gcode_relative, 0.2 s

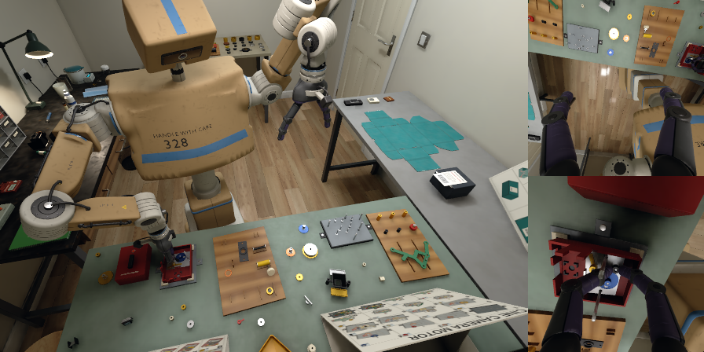R 254 -196 36, 0 -1 -100, -100 4 0, 7, tips 0 -13 146, 0 11 147. L 298 282 478, 0 0 -100, 0 -100 0, 126, tips 0 75 146, 0 -74 147. Base. Camera 794 -52 888, -65 27 -71, 39 92 -1

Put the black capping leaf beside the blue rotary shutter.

T1 G91 G1 X0.3 Y-0.7 Z0.1 A-0.1 B0.3 C2.8 S0.0
